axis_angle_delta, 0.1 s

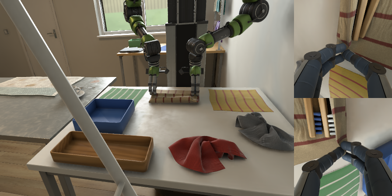R 220 -169 54, 53 0 -85, 85 -3 53, 0, tips 0 -6 145, 12 5 146, -12 4 146. L 227 52 53, 53 0 -85, -85 2 -53, 0, tips 0 7 144, 12 -3 146, -12 -3 146. Base. Camera 1130 7 451, -88 -21 -42, -19 98 -7

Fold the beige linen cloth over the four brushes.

right position: 1.8 0.7 0.0; gripper: 0.1; thumb: 0.0 2.5 -1.5; index: 0.0 -1.9 -1.0; middle: 0.0 -1.9 -1.0
left position: 1.8 0.7 0.0; rotation: 0.52 -0.86 0.04 0.2; thumb: 0.0 -2.3 -1.4; index: 0.0 1.8 -1.0; middle: 0.0 1.8 -1.0
base: -1.3 -0.4 0.0
